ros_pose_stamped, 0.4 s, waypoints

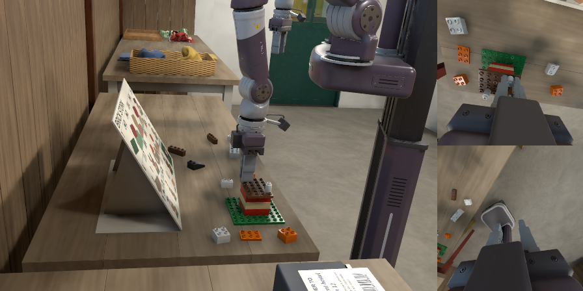R 285 -361 323, 1 0 -100, -33 -94 0, 37. L 266 354 93, 0 0 -100, 39 -92 0, 14. Base. Camera 142 1306 525, 19 -92 -35, -97 -23 7
right_pose: {position: {x: 0.2851, y: -0.3613, z: 0.3231}, orientation: {x: 0.986, y: -0.169, z: 0.003, w: 0.001}}
right_gripper: {position: 0.0374}
left_pose: {position: {x: 0.2656, y: 0.3535, z: 0.0932}, orientation: {x: 0.980, y: 0.197, z: 0.001, w: 0.000}}
left_gripper: {position: 0.0143}
base: {forward: 0.0000, left: 0.0000, turn_left: 0.000}

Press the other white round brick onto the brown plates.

right_pose: {position: {x: 0.2846, y: -0.3616, z: 0.3231}, orientation: {x: 0.986, y: -0.169, z: 0.003, w: 0.001}}
left_pose: {position: {x: 0.2653, y: 0.3535, z: 0.0884}, orientation: {x: 0.980, y: 0.197, z: 0.001, w: 0.000}}
left_gripper: {position: 0.0003}
base: {forward: 0.0001, left: 0.0002, turn_left: 0.001}
